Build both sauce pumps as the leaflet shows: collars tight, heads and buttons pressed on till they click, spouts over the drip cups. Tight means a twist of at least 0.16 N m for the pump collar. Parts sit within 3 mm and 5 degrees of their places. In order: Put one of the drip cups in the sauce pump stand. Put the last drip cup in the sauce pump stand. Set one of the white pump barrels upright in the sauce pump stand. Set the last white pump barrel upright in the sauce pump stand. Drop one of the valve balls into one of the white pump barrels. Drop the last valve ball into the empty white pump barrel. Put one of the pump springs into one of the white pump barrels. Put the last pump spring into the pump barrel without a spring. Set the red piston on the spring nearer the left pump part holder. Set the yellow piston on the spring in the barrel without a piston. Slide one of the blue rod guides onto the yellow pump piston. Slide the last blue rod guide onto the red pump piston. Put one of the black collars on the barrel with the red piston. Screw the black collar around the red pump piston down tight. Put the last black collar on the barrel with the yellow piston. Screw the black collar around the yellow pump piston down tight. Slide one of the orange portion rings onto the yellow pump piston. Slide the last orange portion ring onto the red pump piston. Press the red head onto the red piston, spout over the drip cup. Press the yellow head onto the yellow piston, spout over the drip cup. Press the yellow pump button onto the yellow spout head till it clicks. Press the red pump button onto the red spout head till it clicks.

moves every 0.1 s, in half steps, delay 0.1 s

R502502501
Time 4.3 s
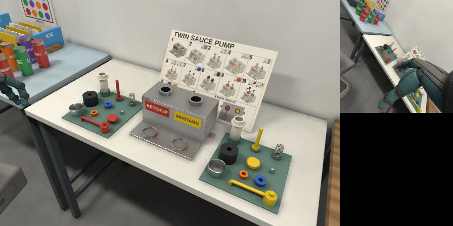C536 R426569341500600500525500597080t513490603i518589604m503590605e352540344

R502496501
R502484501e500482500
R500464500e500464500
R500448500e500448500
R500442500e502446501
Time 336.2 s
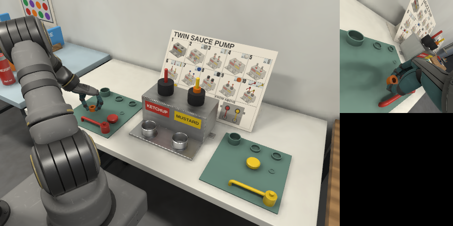C536 R432638446500600500599500517018t513522605i520554605m505553605e429548377

R606412500498474499500t501513496i499493498
R608416501498474499500
R611418501500474500500
R611420501500474500500
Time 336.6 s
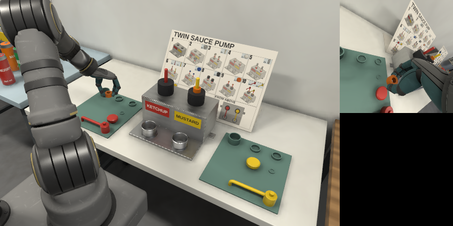C536 R450622446500600500595500532018t513522604i520554605m506553605e439536368

R612420499500474500500
R612422502498474499500
R615426502501476498500
R615426502501474498500
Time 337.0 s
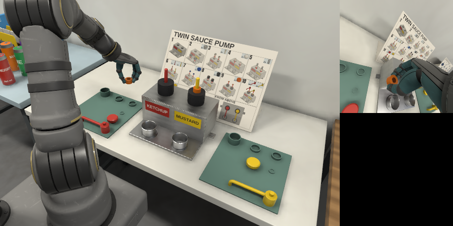C536 R469608447499600500588501547018t513522604i520554605m506553605e448530360

R616430500500474500500
R613434501500474500500
R599452502500480500500
R575468502501486498500
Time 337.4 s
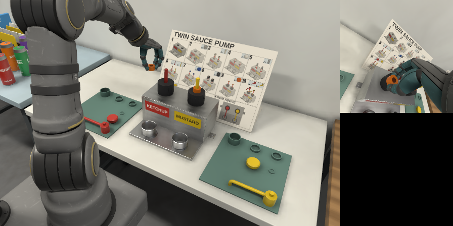C536 R489595447499600500580501560018t513522604i520554605m506553605e454527355

R544488501
hold
R506500500
hold
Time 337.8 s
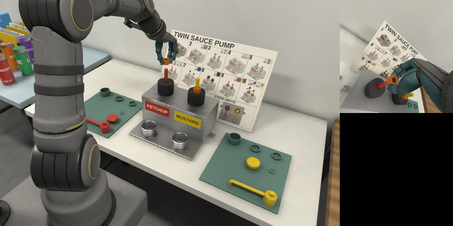C536 R499591447500600500576500565018t513522604i520554605m506553605e457528355

hold
R500510500
R500518500
R501526498
R501526498
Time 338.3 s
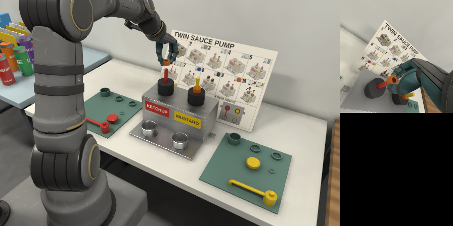C536 R499592447500600500576500565018t513522604i520554605m506553605e457528355

R501524498
R500520500
R500516500
R500514500
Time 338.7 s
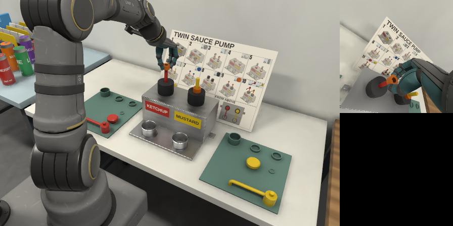C536 R499596447500600500576500565018t513522604i520554605m506553605e457528356

R500510500
hold
hold
hold
R503520500
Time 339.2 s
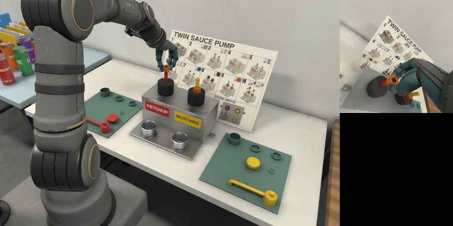C536 R499597447500600500576500565018t513522604i520554605m506553605e457528357

R503538500
R501554498
R500554500
R500546500
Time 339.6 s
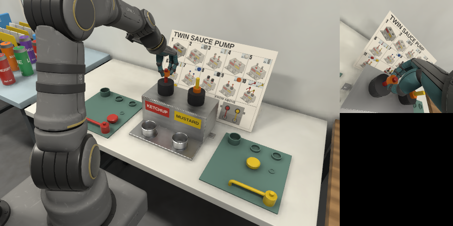C536 R500603447500600500576500565018t513522604i520554605m506553605e457529358

R500534500
R500520500
hold
hold
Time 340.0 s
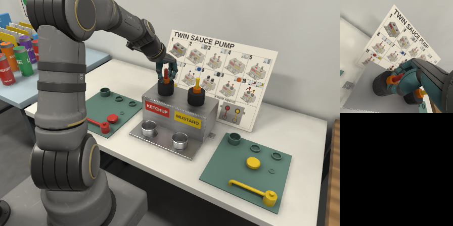C536 R499609447500600500576500565018t513522604i520554605m506553605e457530361

hold
Rt500509498i500495498m499495498
Rt500503500i500498500m500498500
Rt500499500i500501500m500501500
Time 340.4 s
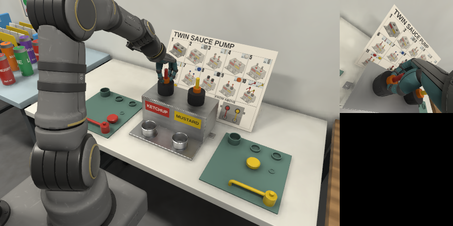C536 R499609447500600500576500565018t513522604i520554605m505553605e457530361

Rt500499500i499501500
Rt500499500i499502500m500502500
Rt500498500i500503500m500503500
Rt500495500i500506500m500508500
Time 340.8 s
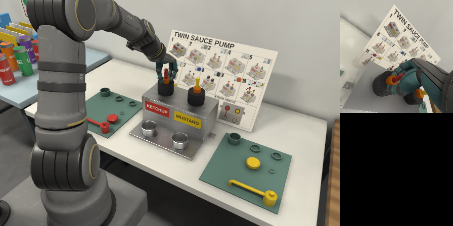C536 R499609447500600500576500565023t513520605i519556606m506555606e457530361

Rt500494500i500507500m500509500
Rt500497500
hold
hold
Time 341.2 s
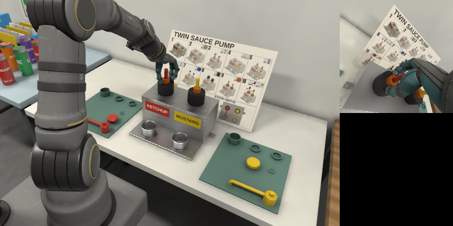C536 R499609447500600500576500565035t513515605i520563606m506564606e457530361

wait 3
R500472500t500496500i500504500m500504500
R500442500
R498418499
R491422495499502502500
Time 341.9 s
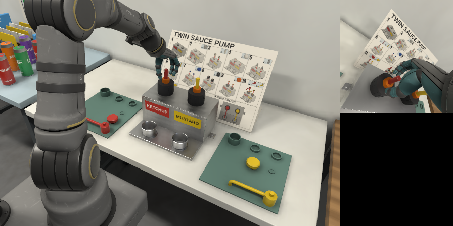C536 R500603447500600500576500565042t512512605i520566606m506567606e457529359

R466448487499504502500
R436480476500506500500
R407516464500508500500
R392540459500510500500
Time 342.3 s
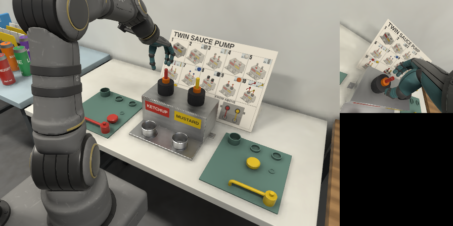C536 R493594445500600500578500563043t512512605i520567606m506568606e456527353

R386558457499512502500
R386568457499512502500
R389574457499512502500
R394578458500510500500
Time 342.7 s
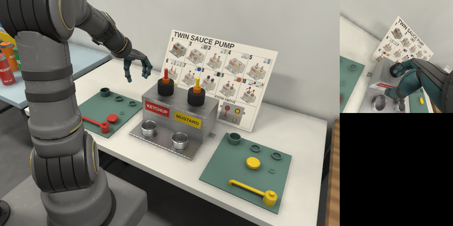C536 R473603437500600500582500558043t512512605i520567606m506568606e453525348

R398586462500510500500
R402592463500510500500
R413600466499512502500
R421604469499512502500
